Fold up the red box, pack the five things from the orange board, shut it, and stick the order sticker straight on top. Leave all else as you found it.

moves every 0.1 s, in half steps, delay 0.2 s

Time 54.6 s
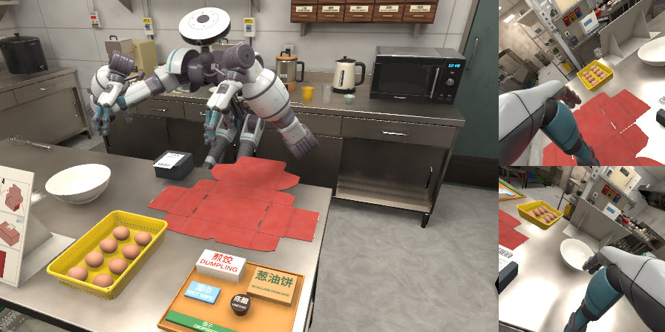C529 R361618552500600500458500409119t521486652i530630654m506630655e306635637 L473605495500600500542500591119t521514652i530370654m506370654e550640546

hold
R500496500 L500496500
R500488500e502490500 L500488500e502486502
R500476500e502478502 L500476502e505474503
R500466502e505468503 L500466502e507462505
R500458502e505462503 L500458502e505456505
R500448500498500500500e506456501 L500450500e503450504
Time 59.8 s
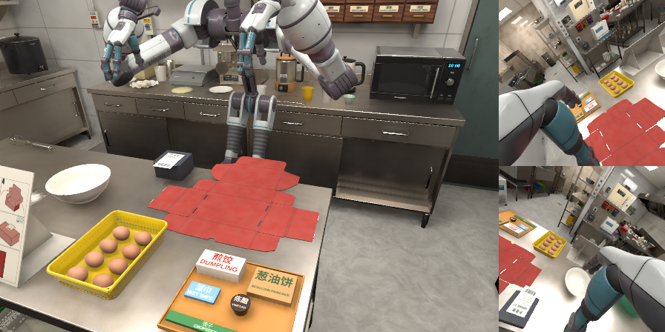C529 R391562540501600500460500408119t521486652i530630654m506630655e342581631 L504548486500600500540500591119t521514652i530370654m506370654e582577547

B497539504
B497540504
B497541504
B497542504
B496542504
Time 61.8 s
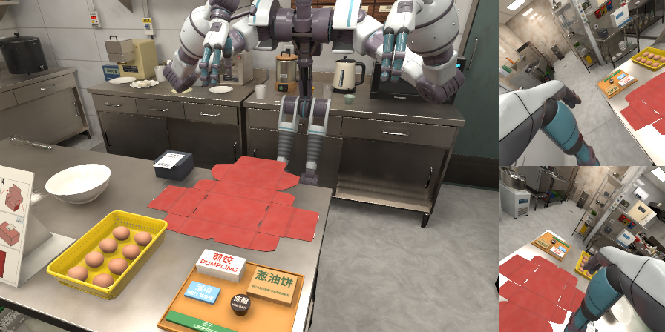C529 R475561510500600500465500406119t521486652i530630654m506630655e423581598 L591548463500600500535500594119t521514652i530370654m506370654e666577528

B498525503
B498523502
B499520502
B499517502
B499514502
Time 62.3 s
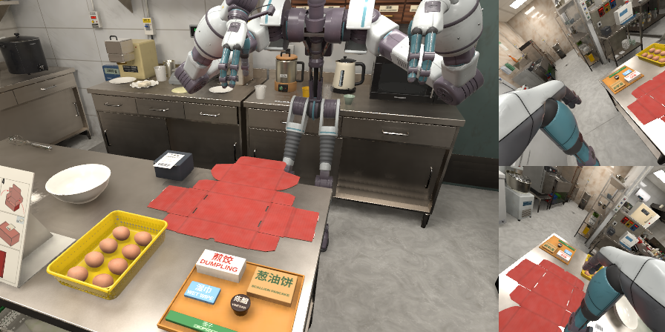C529 R491561505500600500466500406119t521486652i530630654m506630655e437581593 L607548459500600500534500594119t521514652i530370654m506370654e681577525

B499512501
B499509501
B500506500
B500503500
hold
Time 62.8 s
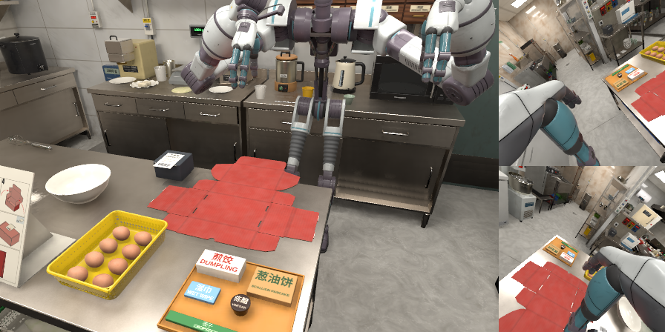C529 R498561503500600500467500406119t521486652i530630654m506630655e444581590 L614548457500600500534500594119t521514652i530370654m506370654e688577524

hold
hold
hold
hold
hold
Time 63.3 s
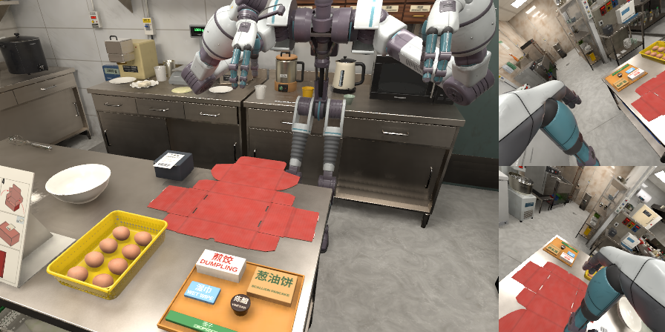C529 R497561503500600500467500406119t521486652i530630654m506630655e445581590 L614548457500600500534500594119t521514652i530370654m506370654e689577523

hold
hold
E495509
E481532
E463561
E451581
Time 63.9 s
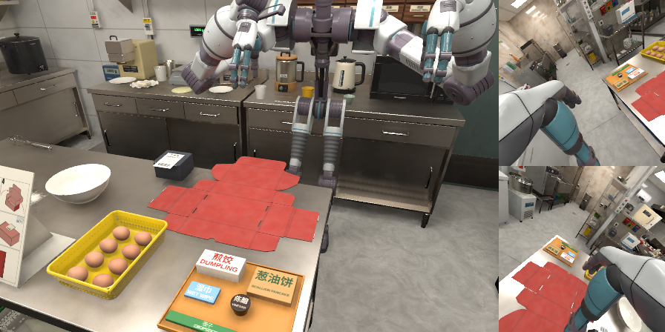C529 R498561503500600500467500406119t521486652i530630654m506630655e445581590 L614548457500600500534500594119t521514652i530370654m506370654e689577523

E452579
E467555
hold
hold
hold
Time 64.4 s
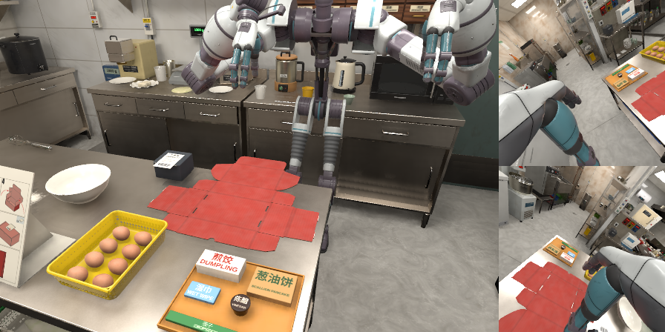C529 R498561503500600500467500406119t521486652i530630654m506630655e445581590 L614548457500600500534500594119t521514652i530370654m506370654e689577523

hold
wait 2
R499524484504498499500t500501501i500499501m500498500e486486509 L484528520510492505500t500499500i500501500m500502500e522492509
R500548468508496497500t500505501i500495501m500495500e474470517 L468556543523482511500t500495501i500505501m500505500e544482519
R499562460510494499500e468462519 L459572554530478513500t500492501i500508501m500509500e555474526
R499558458508494497500t500503501i500499500m500499500e475462515 L459570554529476516500t500490501i500510501m500510500e555468524
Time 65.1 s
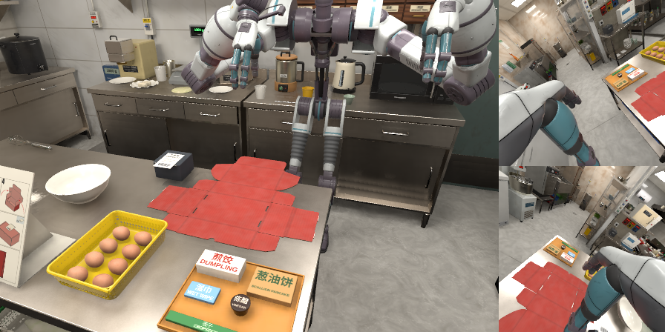C529 R498563502501600501467501406119t521486652i530629654m506630654e444580590 L613550459499600502532498595119t521513652i530371654m506370654e690577524

R499560458508494497500t500506502i500501500m500499500e489484506 L459572554529476516500t500489500i500510500m500511500e553466524
R497562461508494497500t500501500i500507498m500499500e505506496 L459574554531478517500t500489500i500510500m500511500e546472524
R501560460508494497500i500504499m500499500 L459572554531478517500t500489500i500510500m500511500e528494520
R499560458508496497500t500503501i500501500m500498500 L461574553529476518500t500489500i500510500m500511500
R499562458508496497500t500499500i500501500 L461576553529476516500t500489500i500511500m500511500
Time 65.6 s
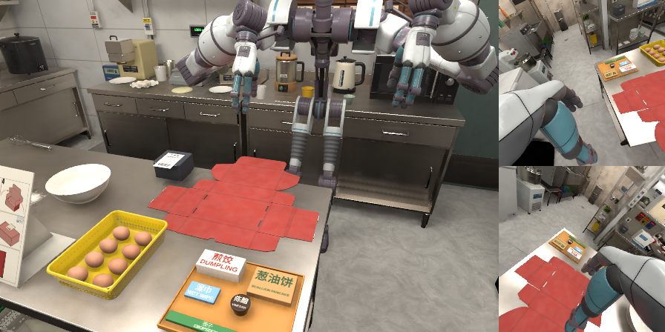C529 R498578492502600510472510404110t521494654i530623656m506626654e440575592 L602568473485595525514477596093t522498653i530386655m506385654e703569530

R499560460508494497500t500501500m500499500 L460574556530478515500t500489500i500511500m500511500
R499558460508494497500t500505500i500498500m500499500 L460572556530478515500t500490500i500511500m500511500
R499560460508494497500t500511501i500495501m500497500 L460574556529478516500t500491500i500511500m500511500
R501560460508494499500i500496501 L460574556528478514500t500491500i500511500m500511500
R501558460508494499500t500493499i500505498m500501500 L460574556530478513500t500491500i500507500m500511500
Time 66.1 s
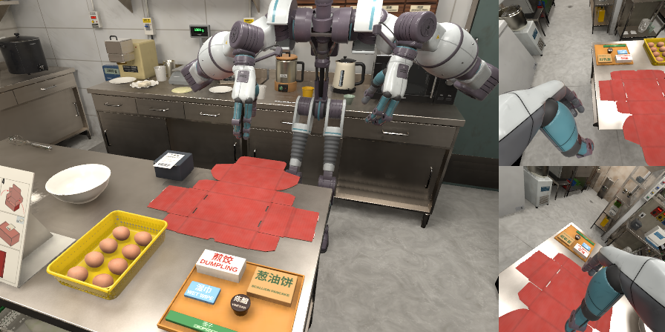C529 R497593482503598518477518404108t522495654i530624655m506624654e445579588 L591586488465583544500453588060t522482653i530402655m506402654e705578534

R501560460508496499500 L462574555530478513500t500491500i500506500m500505500
R499562460508496497500 L462576555529478516500t500501500i500502500m500501500
R499560460506494498500e522508478 L460574558529478516500t500495499i500508499m500503499
R499558460506494498500 L461574560528478514500t499500500i500502500m500502500e498564543
R499558460508494499500 L460574558528476514500t500499500m499500500
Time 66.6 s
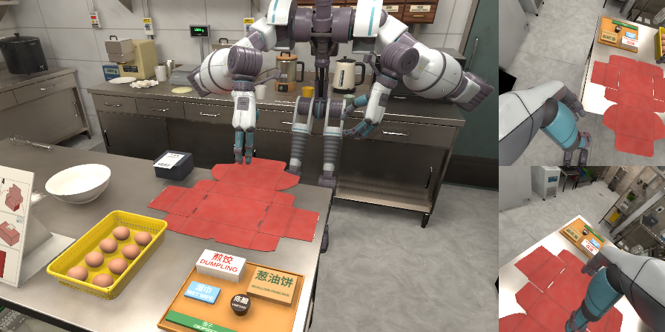C529 R497609472504596527482527405107t521493653i529619657m506624654e452583582 L580605503446565554491432573036t522471653i530414655m506414655e705591542

R499558460508494499500e541516471 L460576556528476514500t500493499i500504499m500502500
R501560460508494499500e545520470 L460580558528478514500t500499500i500499500m500500501
R501562460506496500500 L462580555528478514500t500499500i500501500m500501500
R499556458506496500500 L463580553529476516500t500501501i500497501m500499500
R497556461506494498500 L462584551529476516500
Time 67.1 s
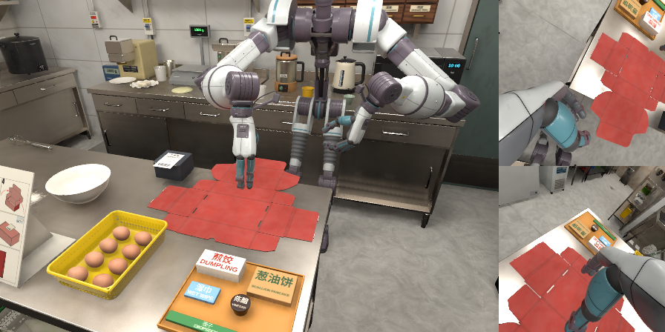C529 R497624462504594535488535407108t522492653i529619657m506624654e462585574 L568623518428543555488415551028t521467653i530419654m506417654e704606553

R499558460508494497500 L464590548530478513500i500499500
R500556464508494499500 L462592544528478514500
R500536475 L464596537528476514500
L466602537528476514500
L465604535528476514500
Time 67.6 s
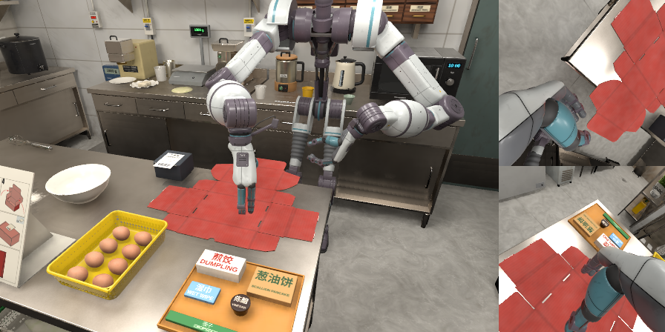C529 R497639452504591542493542410108t522492653i529619657m506624654e474585564 L558644530414519548492404525031t521468654i530417655m506416654e702621569

R501498502 L465598533525478513500
L477564520517486507500
hold
hold
hold
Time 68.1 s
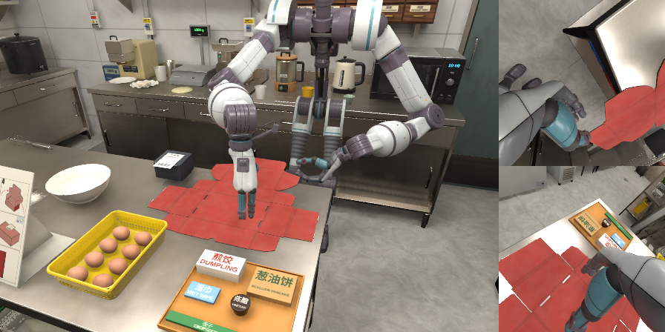C529 R497641451503591542493542410108t522492653i529619657m506624654e475585564 L549666538406500534501400502031t521468654i530417655m506416654e696634585

L465498510502500499500
L432494519
L421494523504500499500
L432496519
L444498517
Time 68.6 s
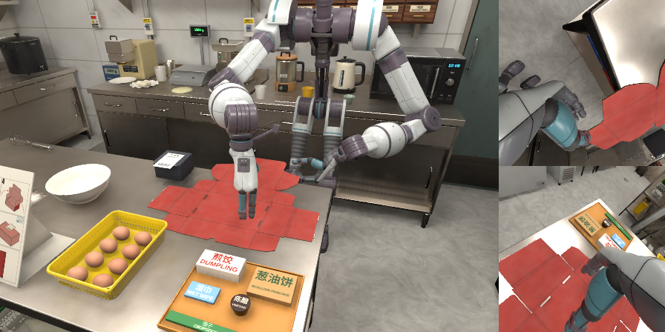C529 R498641451503591542493542410108t522492653i529619657m506624654e476585564 L543666539406499533501400500031t521468654i530417655m506416654e691637585

L453498516
R500498500 L472498510
L489500506
hold
Lt500497500i500502500m500502500
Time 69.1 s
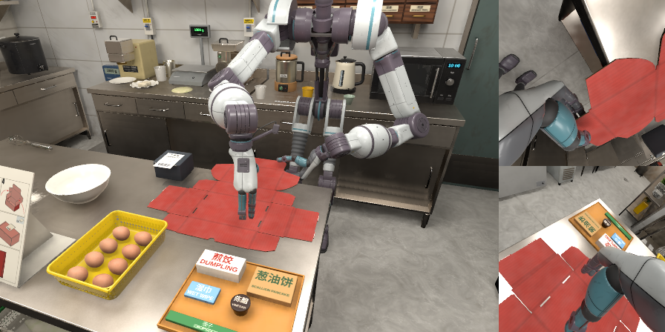C529 R497641451503591542493542410108t522492653i529619657m506624654e475585564 L529665543406500533500400500031t521468654i530417655m506416654e681642583

Lt500494500i500506500m500505500
hold
Lt500495500i500506500m500505500
Lt500495500i500506500m500505500
Lt500495500i500506500m500505500
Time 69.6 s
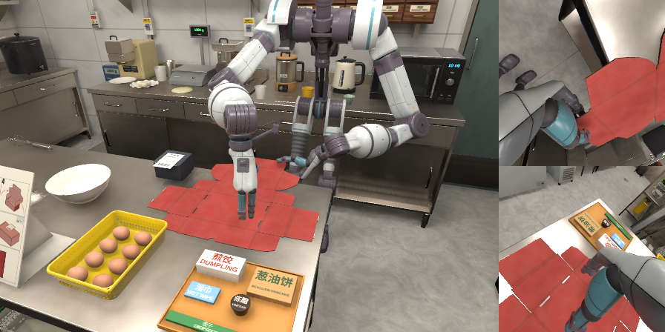C529 R497641451503591542493542410108t522492653i529619657m506624654e475585564 L529665543406500533500400500022t522463654i530421655m506420654e681642584

Lt500495500i500506500m500505500
Lt500495500i500506500m500505500
Lt500495500i500506500m500505500
Lt500495500i500506500m500505500
Lt500495500m500505500
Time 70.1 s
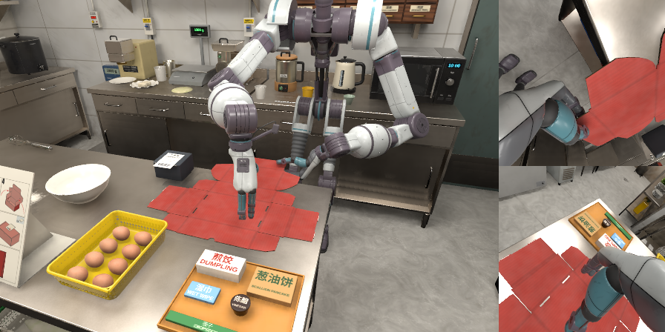C529 R497641451503591542493542410108t522492653i529619657m506624654e475585564 L529665543406500533500400500007t522456654i530429655m506427655e681642584

Lt500499499i500502499m500505500
Lt501489496i500509496m500503498
Lt502478491i499516493m500505496
Lt503469487i499521491m501507495
L502500499
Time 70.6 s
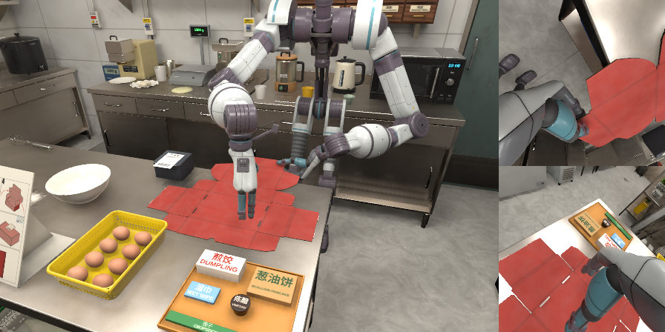C529 R497641451503591542493542410108t522492653i529619657m506624654e475585564 L529665543406500533500400500000t522453654i530434655m506433655e681642584

L519500494
L538500487500498500500
L549500483
L549500483
L549498481498498501500
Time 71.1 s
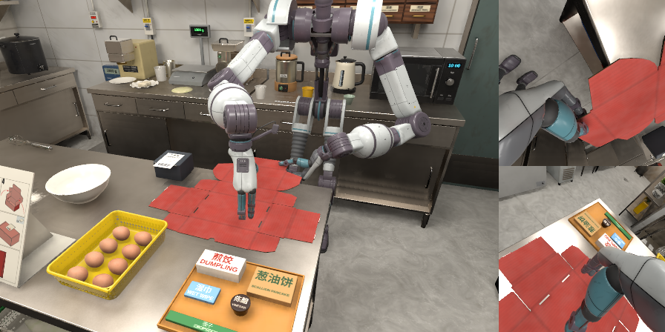C529 R497641451503591542493542410108t522492653i529619657m506624654e475585564 L533666542405500533500400499000t523452653i533435655m506433653e684641584

L547500484
L547500484500496500500
L547500484
L549500483
L545500485
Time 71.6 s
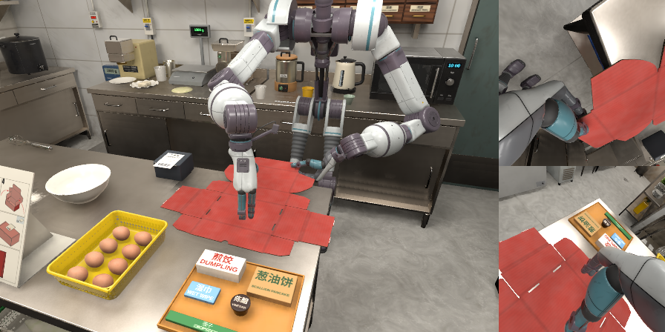C529 R497641451503591542493542410108t522492653i529619657m506624654e475585564 L545665538405500531500400500000t523452653i533435655m506433653e693636585

L530500488500498500500
hold
hold
hold
L516500516e523488511
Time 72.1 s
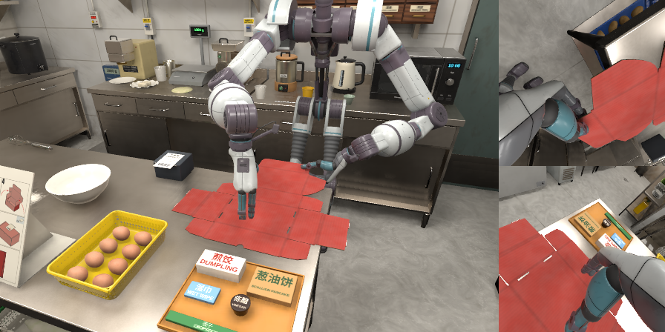C529 R497641451503591542493542410108t522492653i529619657m506624654e475585564 L554665535405500530499400499000t523452653i533435655m506433653e700632586

L532500533t503471487i496521490m500506497e540478524
L544500542e550474534
L541498541501498502500e548474535
L539500542501498502500
L539500540
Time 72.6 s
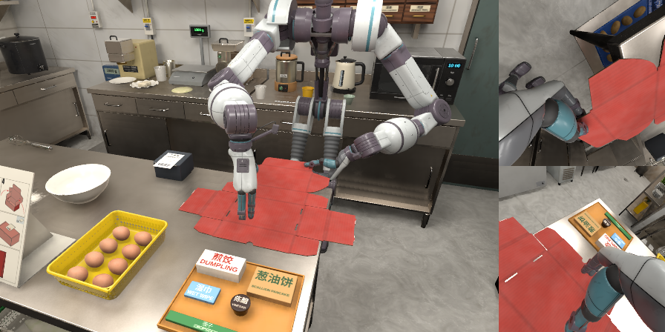C529 R497641451503591542493542410108t522492653i529619657m506624654e476585564 L559665540405501530499400500000t522451653i530434655m506433653e706628590

L541500539
L541500539500498500500
L541500539
L538498538
L525500523
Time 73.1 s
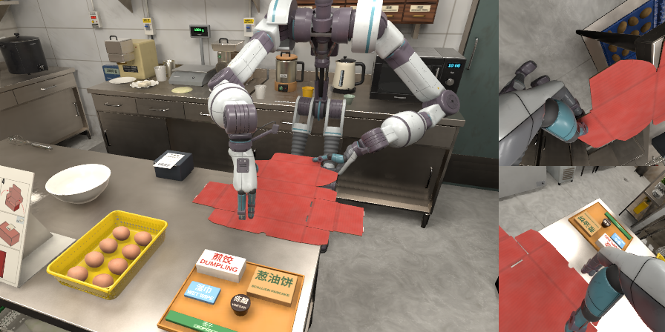C529 R497641451503591542493542410108t522492653i529619657m506624654e476585564 L570666550404500528499400500000t522451653i529434655m506433653e717621598

hold
hold
hold
R504522505 L499522498489502504500
R510544509 L499542496477504508500
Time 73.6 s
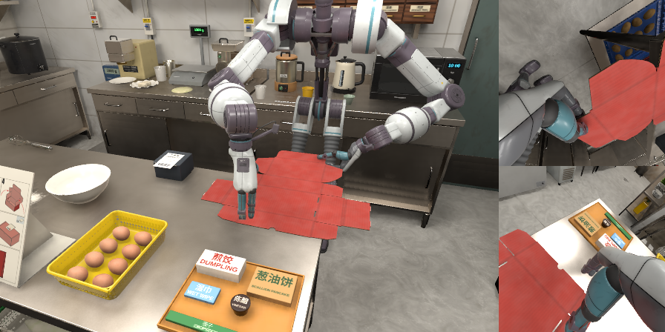C529 R497641451503591542493542410108t522492653i529619657m506624654e476585564 L575665555404500528500400499000t521451653i529434655m506433653e723616601

R512560511500498500500 L498554494472504510500
R511552509 L497552492472502510500
R506532504 L497552492472502510500
R503514503 L496550495473502509500
L497532499482502504500
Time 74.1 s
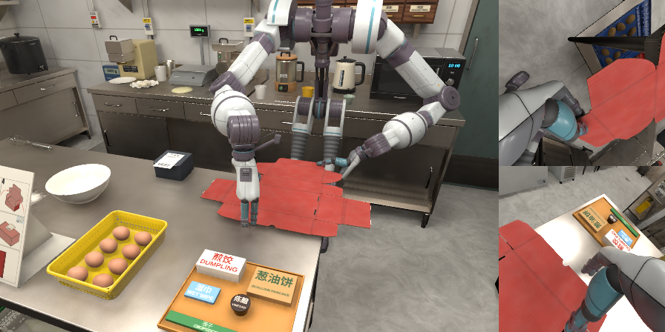C529 R499650453503591542494542410108t522492653i529619657m506624654e477590565 L574675554405500531506402517000t521451653i529434655m506433653e720620606

hold
hold
hold
R502500525
R504500549500502500500e457520540
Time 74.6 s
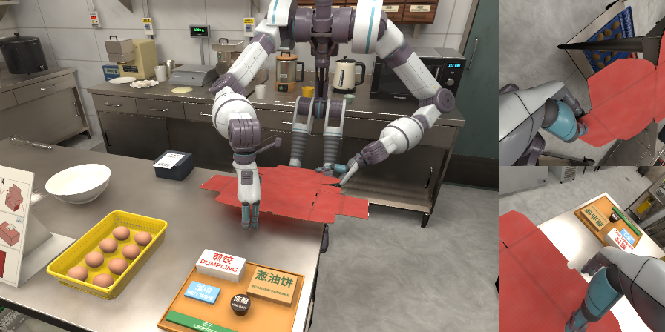C529 R499652453503591542494542409108t522492653i529619657m506624654e477591566 L574682553405500532509405529000t521451653i529434655m506433653e718623609

R505500566500504500500 L500500500
R504500562497504499500 L498496501502500499500
R507510544487502500500i501504498 L500478500510500499500
R507520527475500502500i502503498 L500458500520500495500
R509526520469498502500i503503498 L497444499525500492500t507472488m500508497
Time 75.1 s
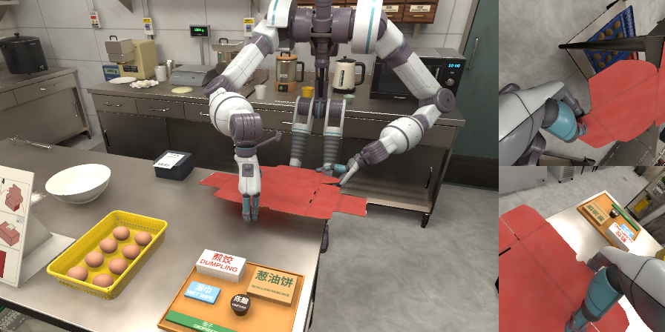C529 R500652462503591541492541409110t522492653i529622656m506624654e468596575 L574682554405501532509405529000t521451653i529434655m506433653e718622609

R506524519465496501500i503503497 L496442499528502490500
R507526521463496502500 L496442499529502492500t509471488i500518492
R509526520461496503500i502499497 L496446499527502493500
R508528518461498503500t502500500 L497464499518500496500
R510526516463498504500i503492502e479536570 Lt511471488
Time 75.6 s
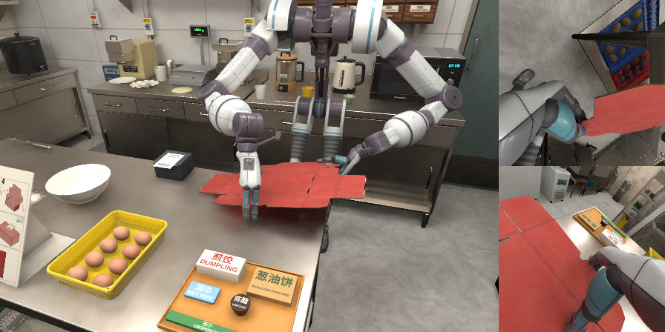C529 R500656467501599515491515402115t520492653i529631652m506624654e459605591 L575670556406501534502400508000t518452653i528436654m505430654e721618602

R506520513475496502500i502493503
R506510506t504500500i502491504
Ri501488505
Ri501486505
Rt503501501i501485506
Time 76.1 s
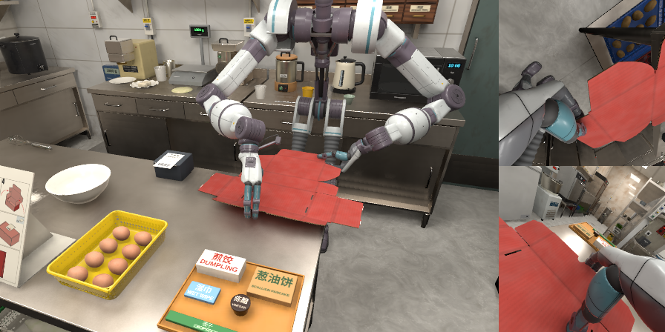C529 R500659468499600493491493401115t520492653i531633650m506624654e455611603 L575666556406500534500400500000t518451653i526435654m505433654e722616599

R504508505i501483505 Lt512471488m501506497
R504510505i501483505
R506514506t499501500i501482504 L496504493496500501500
R506514506t498500500i502482504 L495526491483502506500
L495550491468504513500
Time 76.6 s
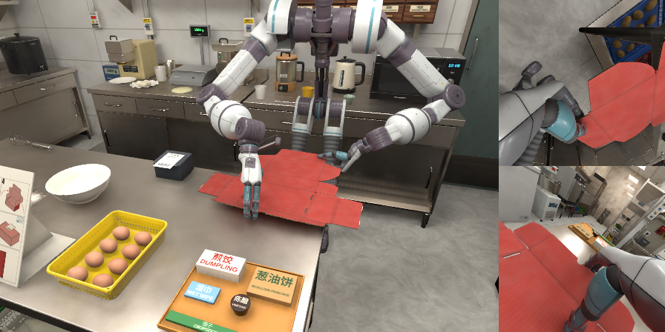C529 R500660468499600491491491401114t523492654i529629653m506624654e455612604 L575666556406500534500400500000t518451653i526435654m506433654e722616600

Ri502482504 L494564489463506515500
Ri503482504 L494564487461506515500
Rt498503500i503482504 L491562480461502515500t513470488i503520491
L489562474462500517500
L487560468462500517500
